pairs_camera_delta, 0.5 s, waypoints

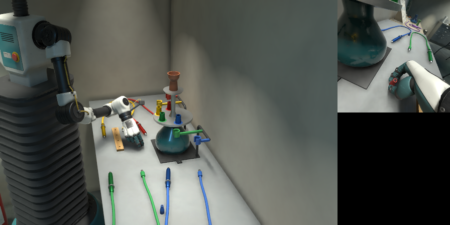R -145 157 1723, 30 82 49, 26 43 -87, 8, tips 14 34 124, 23 56 125, 6 59 124, -10 43 56, -22 42 51. Base. Camera 922, 1 -90 -44

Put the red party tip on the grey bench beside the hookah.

position x=+0 y=-6 z=-3 rotation rx=+0.0 ry=+0.0 rz=+0.2 grip=+7 thumb thumb_x=+0 thumb_y=-5 thumb_z=+0 index index_x=+1 index_y=+5 index_z=+0 middle middle_x=+0 middle_y=+4 middle_z=+0 ring ring_x=+0 ring_y=+0 ring_z=+0 little little_x=+1 little_y=+0 little_z=+0 | base forward=+0 left=+0 turn_left=+0.0
